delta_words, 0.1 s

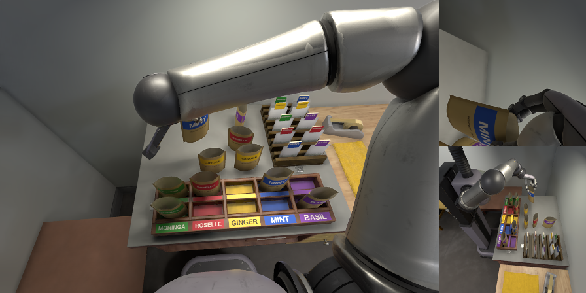R -62 349 321, 45 85 28, -56 2 83, 28, tips 13 17 105, 20 58 105, 6 57 106, -8 35 50. Base. Head -4 57. Camera 589, 0 84 54, 100 0 0

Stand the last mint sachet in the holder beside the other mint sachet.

R right 38 up 1 near 40 tipnear 1 cw 18 close 15t500506499i500497499m500496499r500500500 B500500500
